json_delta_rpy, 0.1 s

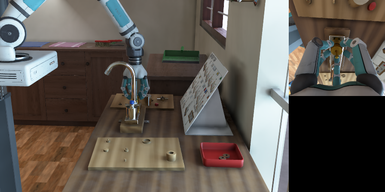R 515 212 895, 0 0 -100, 65 -76 0, 38, tips 0 -27 147, 26 -8 147, 16 22 146, -16 22 147, -26 -8 147. Base. Camera 678 -1242 1352, -8 95 -30, 100 8 0

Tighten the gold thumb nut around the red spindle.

{"arm": {"position": {"x": -0.2, "y": 0.4, "z": -0.1}, "rotation": {"roll": 0.0, "pitch": 0.0, "yaw": 10.8}, "grip": 0.25}}
